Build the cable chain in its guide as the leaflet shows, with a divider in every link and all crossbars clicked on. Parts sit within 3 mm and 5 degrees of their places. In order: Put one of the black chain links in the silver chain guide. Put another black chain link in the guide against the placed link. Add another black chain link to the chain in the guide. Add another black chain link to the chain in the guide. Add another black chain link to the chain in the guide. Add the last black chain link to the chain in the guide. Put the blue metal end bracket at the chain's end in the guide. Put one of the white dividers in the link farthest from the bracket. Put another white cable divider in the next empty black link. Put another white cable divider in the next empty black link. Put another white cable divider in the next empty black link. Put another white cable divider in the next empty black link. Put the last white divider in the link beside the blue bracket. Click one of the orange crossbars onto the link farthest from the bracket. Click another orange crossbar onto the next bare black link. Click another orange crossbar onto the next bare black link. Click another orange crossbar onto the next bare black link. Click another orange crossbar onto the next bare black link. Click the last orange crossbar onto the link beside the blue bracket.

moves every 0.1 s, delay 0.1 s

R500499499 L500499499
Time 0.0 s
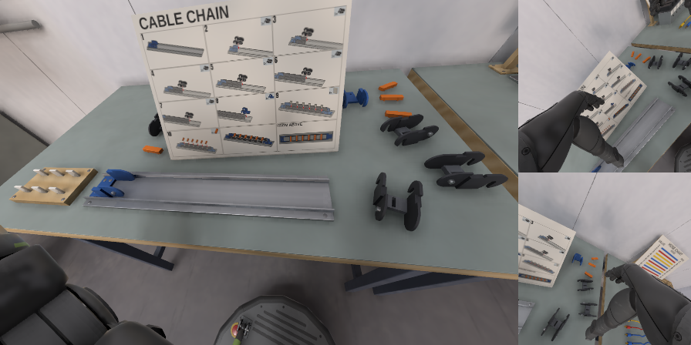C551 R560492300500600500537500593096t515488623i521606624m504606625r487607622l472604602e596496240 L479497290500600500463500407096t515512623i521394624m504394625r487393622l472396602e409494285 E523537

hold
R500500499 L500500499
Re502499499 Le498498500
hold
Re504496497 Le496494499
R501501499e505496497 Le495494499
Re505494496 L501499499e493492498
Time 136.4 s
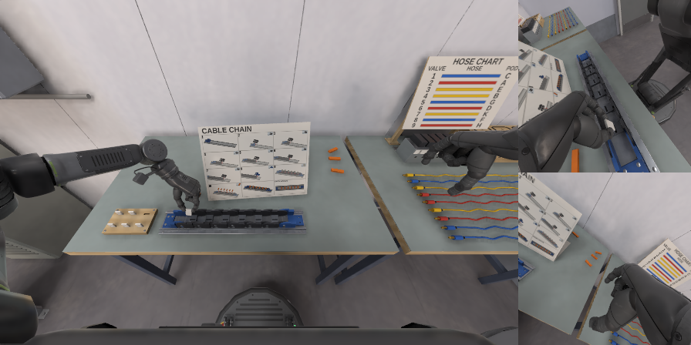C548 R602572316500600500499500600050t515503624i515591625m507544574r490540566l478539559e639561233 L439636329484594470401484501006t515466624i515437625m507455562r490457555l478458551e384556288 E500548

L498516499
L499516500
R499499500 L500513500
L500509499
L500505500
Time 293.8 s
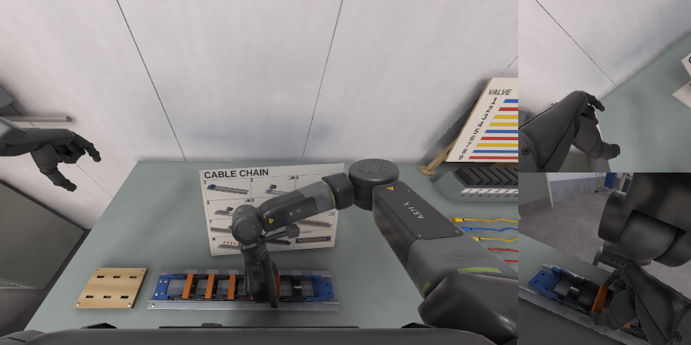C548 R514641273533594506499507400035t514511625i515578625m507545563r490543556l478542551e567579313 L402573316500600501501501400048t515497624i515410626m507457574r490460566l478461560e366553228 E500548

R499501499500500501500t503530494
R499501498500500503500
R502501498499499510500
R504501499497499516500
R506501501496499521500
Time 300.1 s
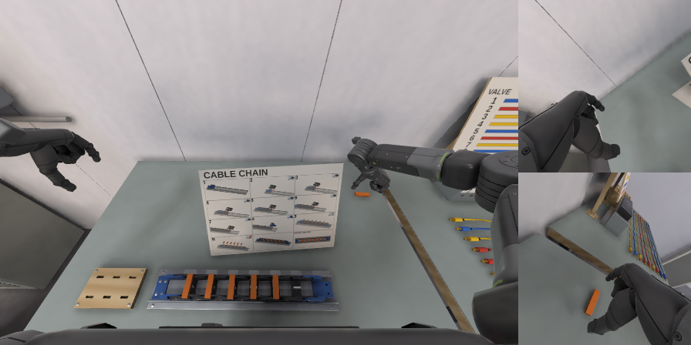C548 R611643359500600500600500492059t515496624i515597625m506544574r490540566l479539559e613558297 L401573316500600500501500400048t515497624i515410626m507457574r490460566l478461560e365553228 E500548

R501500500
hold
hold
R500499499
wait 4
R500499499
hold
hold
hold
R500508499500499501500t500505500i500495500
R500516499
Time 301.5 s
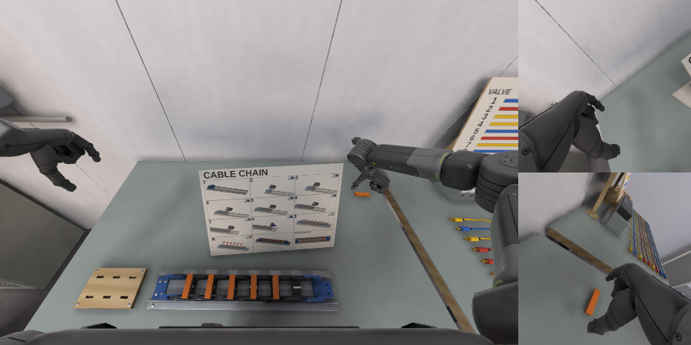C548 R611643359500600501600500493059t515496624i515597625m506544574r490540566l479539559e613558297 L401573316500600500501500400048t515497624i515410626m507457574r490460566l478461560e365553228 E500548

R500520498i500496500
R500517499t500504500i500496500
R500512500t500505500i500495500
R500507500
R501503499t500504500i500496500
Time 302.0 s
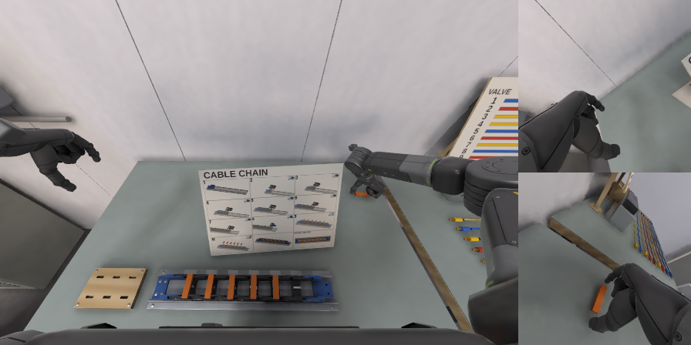C548 R611652359500600500600500493047t515504624i515589625m506544574r490540566l479539559e611563298 L401573316500600500501500400048t515497624i515410626m507457574r490460566l478461560e365553228 E500548

Rt500504500i500495500
Rt500504500
Rt500504500i500495500
R500499500499500500500t500504500i500495500
Rt500504500i500495500
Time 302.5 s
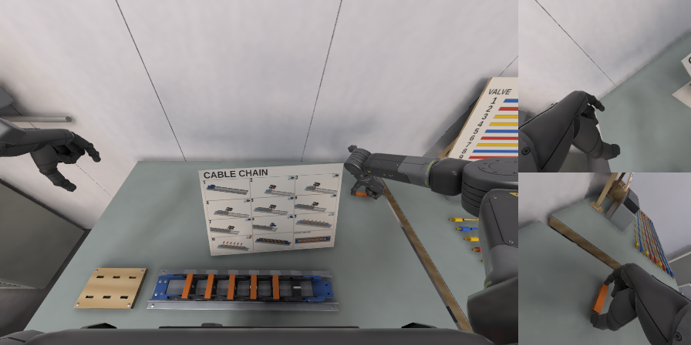C548 R611652359500600500600500493039t515509624i515583625m506544574r490540566l479539559e611563298 L401573316500600500501500400048t515497624i515410626m507457574r490460566l478461560e365553228 E500548

R500499500500500500500t500499500i500499500
Rt501509499i501490499m500500499r500500499l500500499
Rt501521498i502480497m500500497r500500497l501500498
Rt502530495i503472494l501500497
Rm500500497r500500497
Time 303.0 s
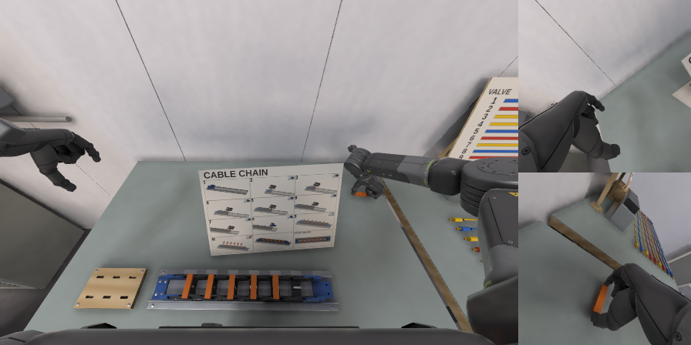C548 R611652359500600500600500493035t515511624i515579625m506544573r490540565l479539559e611563298 L401573316500600500501500400048t515497624i515410626m507457574r490460566l478461560e365553228 E500548

Rt502531494i503470493m500500497r500500497l501500497
Rm500500497
Rm500500497r499500497l500500498
R500497499m500500497r499500497l500500498
R500493499
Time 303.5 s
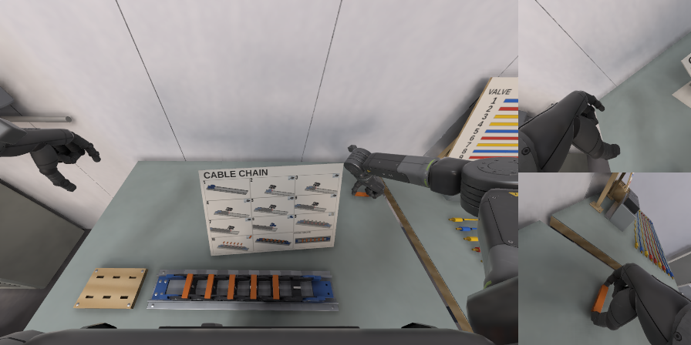C548 R611652359500600500600500493034t515512625i514579625m506544568r490540561l480539555e611563298 L401573316500600500501500400048t515497624i515410626m507457574r490460566l478461560e365553228 E500548

R501488499m500500497r500501497l500501498
R501484499
R500480499
R500477500m500501498r500501499l500501499
R500475500
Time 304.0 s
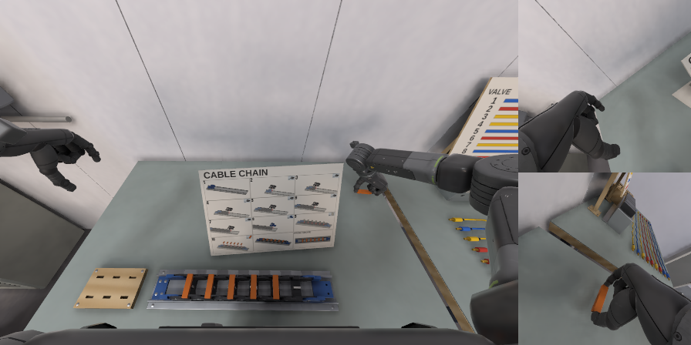C548 R611645359500600500600500493034t515512625i514579625m506544564r490541557l479540552e613558297 L401573316500600500501500400048t515497624i515410626m507457574r490460566l478461560e365553228 E500548

R501476500
R500482499t501531494r500501499l500501499
R500488499
hold
hold
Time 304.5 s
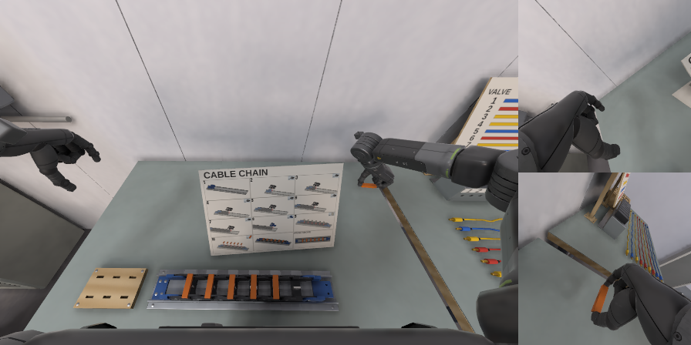C548 R611636359500600500600500493035t515512625i514579625m506545563r490542556l478542551e615555295 L401573316500600500501500400048t515497624i515410626m507457574r490460566l478461560e365553228 E500548

hold
R500498492500502500500
R499497482501504500500
R498495470502507500500
R496494461502510500500
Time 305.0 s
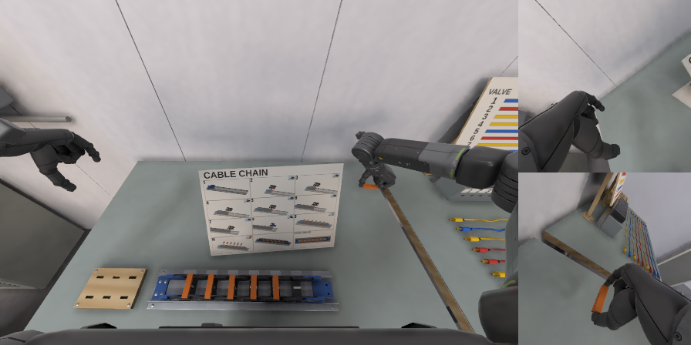C548 R611635354500600501599500490035t514512625i514579625m506545563r490542556l478542551e619554292 L401573316500600500501500400048t515497624i515410626m507457574r490460566l478461560e365553228 E500548

R494493452503514500500
R490493446504517500500e518496477
R483494446504520500500
R476496449504522500500
R469497455504523499500
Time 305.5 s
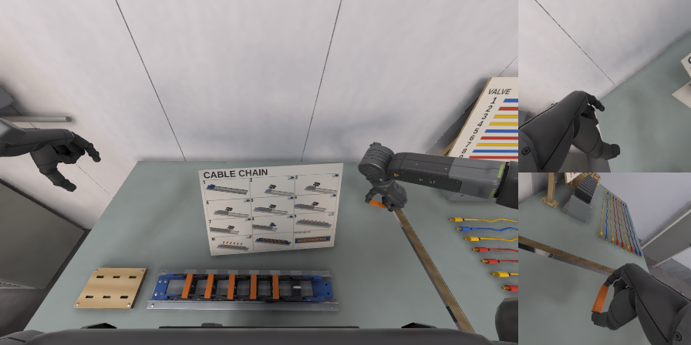C548 R606632332501600507594501466035t514512625i514579625m506545563r490542556l478542551e626552283 L401573316500600500501500400048t515497624i515410626m507457574r490460566l478461560e365553228 E500548

R464499459504523498500
R459499464504524498500
R458500467504524498500
R455501469504525498500e483502523
R455502470503525497500e479499527
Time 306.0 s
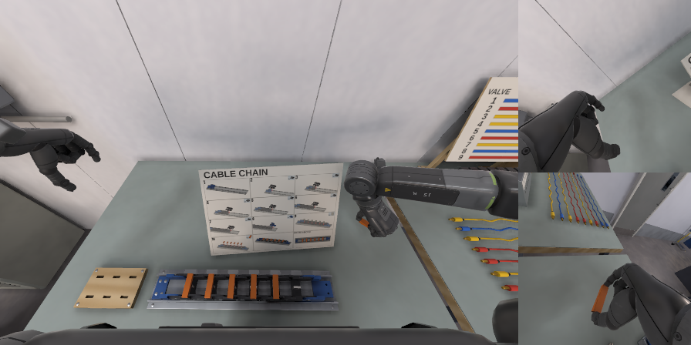C548 R588631312509599514572504431035t514512625i514579625m506545563r490542556l478542551e624556285 L401573316500600501501501400048t515497624i515410626m507457574r490460566l478461560e365553228 E500548

R454501471503524497500e475502528
R453501471503524497500
R452501471502524497500
R452502471502523497500
R451502470501521496500
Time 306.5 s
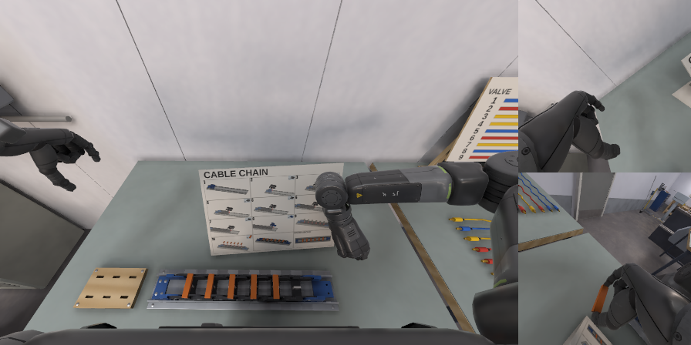C548 R565632296521597515538506408035t514512625i514579625m506545563r490542556l478542551e612559298 L401573316500600500501500400048t515497624i515410626m507457574r490460566l478461560e365553228 E500548

R450502469501520496500
R452502470501517497500
R455502472501514498500
R460502475500510499500e464511515
R466502479
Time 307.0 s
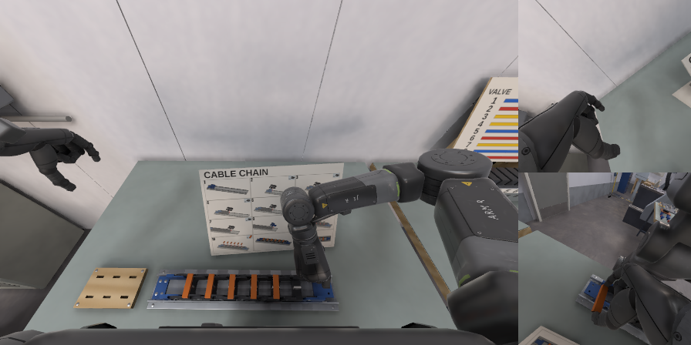C548 R540633279533594508505507400035t514512625i514579625m506545563r490542556l478542551e590568310 L401573316500600500501500400048t515497624i515410626m507457574r490460566l478461560e365553228 E500548

R475503484500502501500
R483503489
R491503494
R496503497
R499503499
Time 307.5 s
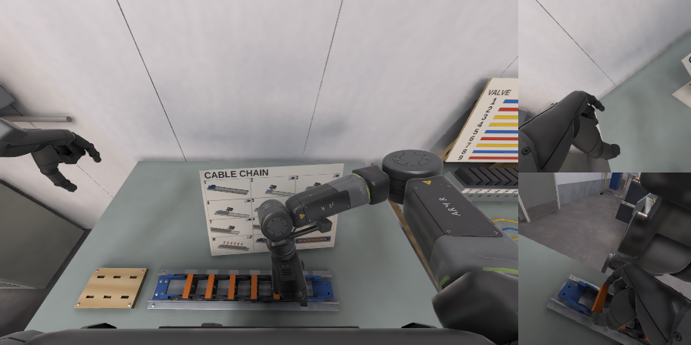C548 R530635273533594508502507400035t514512625i514579625m506545563r490542556l478542551e582572312 L402573316500600500501500400048t515497624i515410626m507457574r490460566l478461560e366553228 E500548

hold
hold
R501500500
hold
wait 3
R501505500499500500500
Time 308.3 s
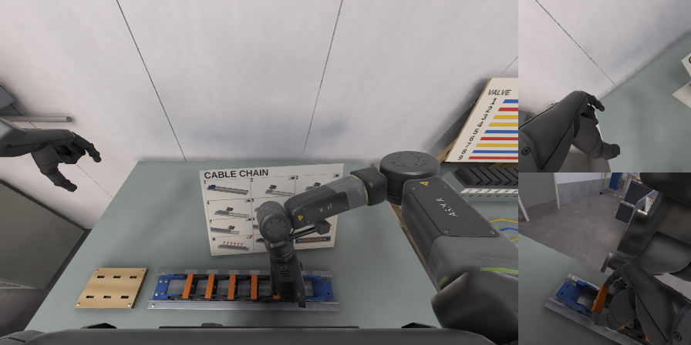C548 R529636273532594507502507400035t514512625i514579625m506545563r490542556l478542551e582572312 L402573316500600501501501400048t515497624i515410626m507457574r490460566l478461560e366553228 E500548

R501511500498501500500
R501512500
R501509500
R501506500
R500504499
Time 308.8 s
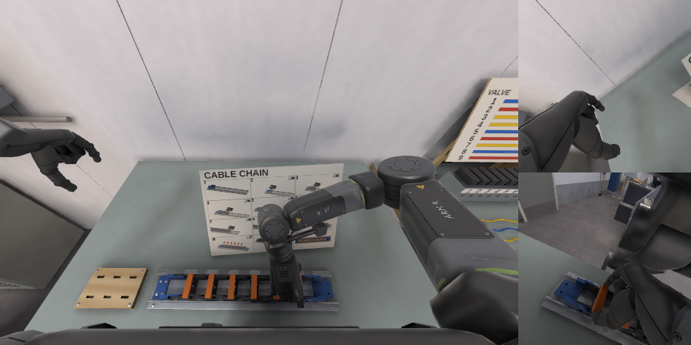C548 R529641273533594505502505400035t514512625i514579625m506545563r490542556l478542551e582575312 L402573316500600501501501400048t515497624i515410626m507457574r490460566l478461560e365553228 E500548

R499502499
R499502499
R499501498500500501500
R499501498500500503500
R501501499499499510500
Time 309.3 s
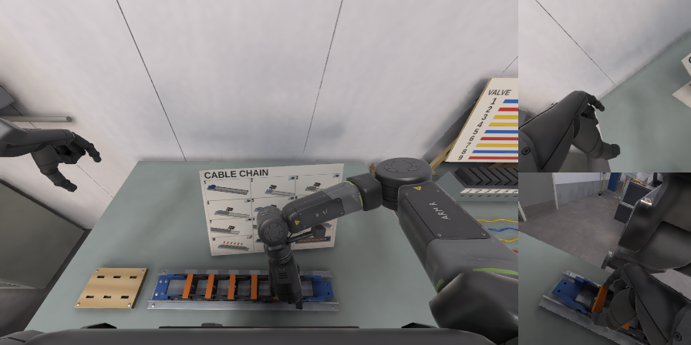C548 R529642272532595505502505400035t514512625i514579625m506545563r490542556l478542551e581576311 L402573316500600501501501400048t515497624i515410626m507457574r490460566l478461560e366553228 E500548

R504501499497499516500
R507501500496499521500
R508502501495499522500
R506504501496500515500
R503505501
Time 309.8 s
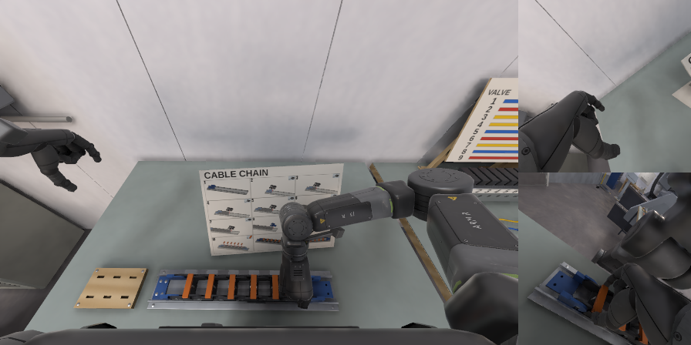C548 R529643272502600499502499400035t514512625i514579625m506545563r490542556l478542551e596577305 L402573316500600501501501400048t515497624i515410626m507457574r490460566l478461560e365553228 E500548

R501505501
R501503500
R502500500
R502496500
R501494500
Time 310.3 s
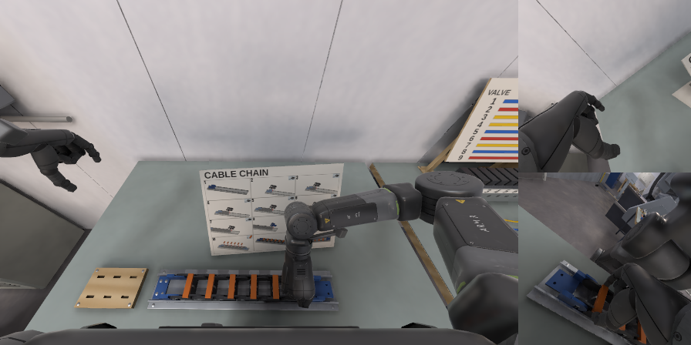C548 R530643273499600499502499400035t514512625i514579625m506545563r490542556l478542551e600577303 L401573316500600500501500400048t515497624i515410626m507457574r490460566l478461560e366553228 E500548

R501493500
hold
hold
hold
hold
R501502500
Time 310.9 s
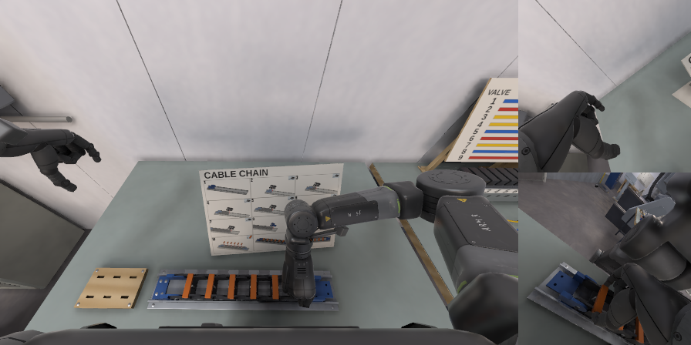C548 R530642273500600499502499400035t514512625i514579625m506545563r490542556l478542551e600576303 L401573316500600501501501400048t515497624i515410626m507457574r490460566l478461560e365553228 E500548

R501505500
R501507500
R501506500
hold
R501503500
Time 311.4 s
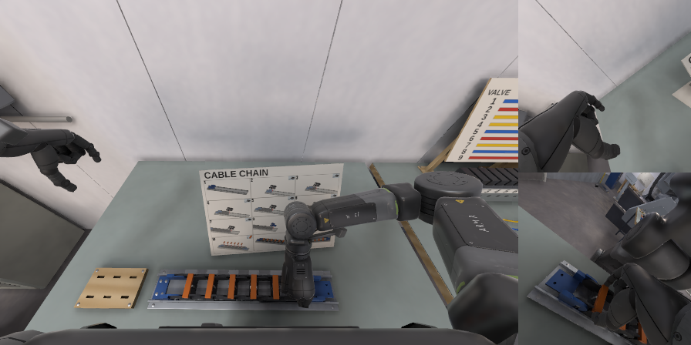C548 R530644273500600499502499400035t514512625i514579625m506545563r490542556l478542551e599577303 L401573316500600501501501400048t515497624i515410626m507457574r490460566l478461560e365553228 E500548

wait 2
R501501500t501516498i502485498
R501500500t500499500i500499500
Ri500501500
R501500501t500499500i500501500
R501498501t500499500i500502500
R501495500t500498500i500502500
